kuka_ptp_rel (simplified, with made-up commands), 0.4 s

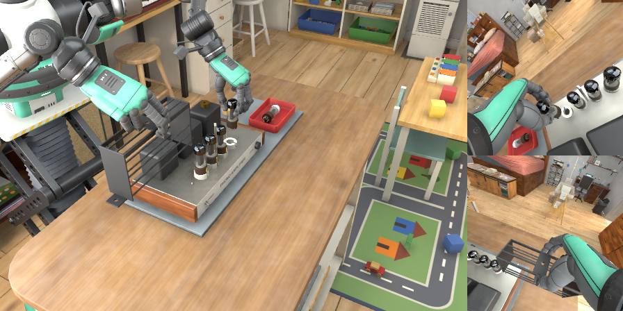R joints 83 42 -51 105 -110 82 -125, 545 -75 312, -4 37 -93, 99 13 0, 50, tips 14 14 124, 24 79 125, 6 79 125, -10 43 56, -22 42 51. L joints 109 71 -101 122 60 -70 65, 502 248 172, -1 1 -100, -99 -12 1, 21, tips 15 -27 124, 24 -63 126, 6 -65 125, -10 -43 56, -22 -42 51. Torso joints 241. Base. Camera 1071 -517 738, -48 64 -60, 81 59 0

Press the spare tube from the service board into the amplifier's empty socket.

R: PTP_REL {A1 0.03, A2 -0.01, A3 -0.01, A4 0.07, A5 -0.02, A6 0.04, A7 0.07}
R: GRIP(35.3)
L: PTP_REL {A1 -2.41, A2 -1.88, A3 -0.81, A4 -0.27, A5 -3.04, A6 1.09, A7 2.90}
L: GRIP(6.6)
